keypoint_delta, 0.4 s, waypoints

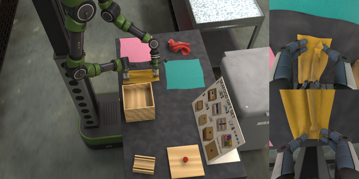R -162 1537 1205, 0 100 0, 9 0 -100, 36, tips 0 -27 145, 12 26 146, -12 26 146. L 46 1542 1228, 0 100 0, 9 0 -100, 36, tips 0 27 145, 12 -26 147, -12 -26 147. Base. Camera 1566, -5 81 58, 100 7 0

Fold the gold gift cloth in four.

R500489501500500504501500495t500500500i500501500m500501500 L500498500500499495499499504t500501500i500499500m500499500 B500500500
